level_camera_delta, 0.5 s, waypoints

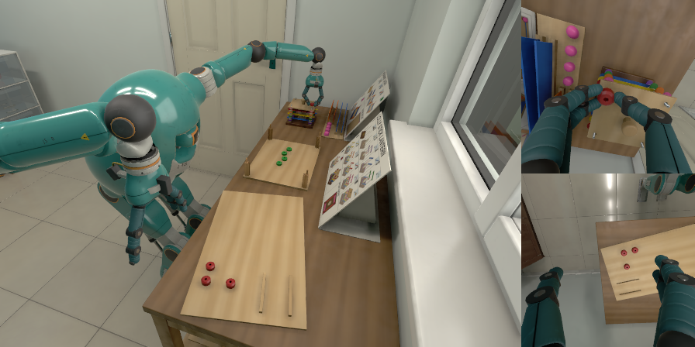R -193 415 399, 0 100 0, 31 0 95, 126, tips 0 -75 146, 12 74 147, -12 74 147. L 283 529 1417, 1 100 -1, -99 1 11, 15, tips 0 16 145, 12 -16 146, -12 -17 146. Base. Camera 666, 2 57 82, 100 -3 0

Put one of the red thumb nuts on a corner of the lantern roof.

R500500500 L500511498500498500485t500495498i500503499m500507498 B500500500
